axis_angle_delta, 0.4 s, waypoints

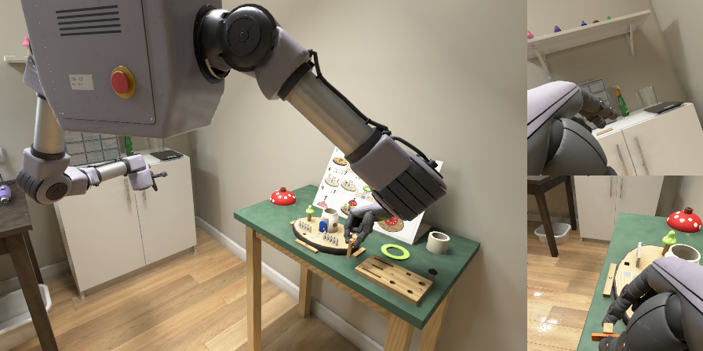R 304 -421 84, -44 25 -86, 62 78 -8, 1, tips 14 35 125, 21 57 125, 5 45 63, -12 43 56, -28 39 51. L 500 453 108, 65 29 -70, -40 -66 -64, 96, tips 15 12 123, 26 -105 124, 5 -106 125, -16 -106 122, -40 -102 103. Base. Camera -450 -409 528, 89 31 -33, 33 -94 1

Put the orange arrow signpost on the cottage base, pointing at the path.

right position: 1.5 2.5 2.2; rotation: -0.04 0.00 -1.00 16.1; gripper: 0.0; thumb: 0.3 1.1 -0.3; index: -0.1 -1.0 -0.4; middle: 0.0 0.0 0.0; ring: 0.0 0.0 0.0; little: 0.0 0.0 0.0
left position: 0.0 0.0 0.0
base: 0.0 0.0 0.0
